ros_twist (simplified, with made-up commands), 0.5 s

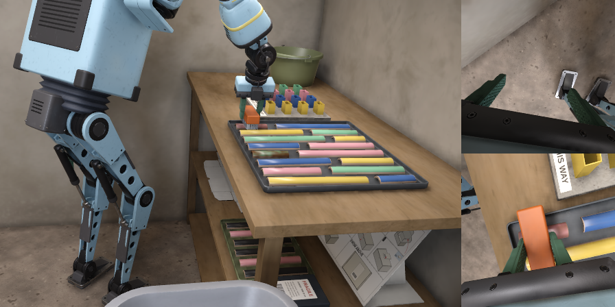R 111 -547 873, 20 19 -96, 69 -73 0, 39. L 143 322 378, 1 0 -100, 1 -100 0, 110. Base. Camera -1015 -1184 1287, 78 48 -39, 55 -83 7

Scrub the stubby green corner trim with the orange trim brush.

right_twist: {linear: {x: 0.068, y: -0.069, z: 0.002}, angular: {x: 0.00, y: 0.00, z: 0.00}}
right_gripper: {position: 0.029}
left_twist: {linear: {x: 0.000, y: 0.000, z: 0.000}, angular: {x: 0.00, y: 0.00, z: 0.00}}
left_gripper: {position: 0.110}
cmd_vel: {linear: {x: 0.000, y: 0.000}, angular: {z: 0.000}}
